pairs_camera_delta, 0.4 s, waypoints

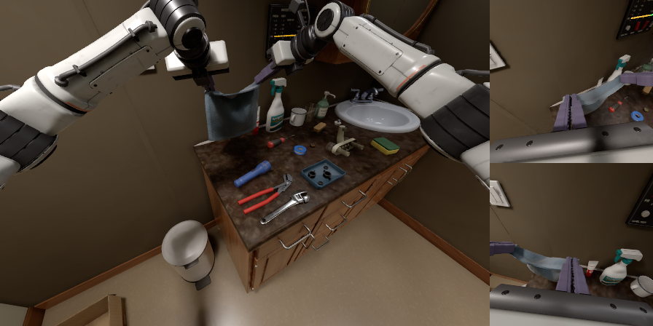R 51 -290 564, -53 2 85, 80 -33 50, 4. L -108 -236 503, -4 -8 100, 99 -16 2, 5. Base. Head 0 42. Camera 1303, 0 -74 -67

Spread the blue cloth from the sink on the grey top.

R: position x=+0 y=+0 z=+0 rotation rx=+0.0 ry=-0.1 rz=+0.0 grip=-1 | L: position x=+0 y=+0 z=+0 grip=+2 | base forward=+0 left=+0 turn_left=+0.0
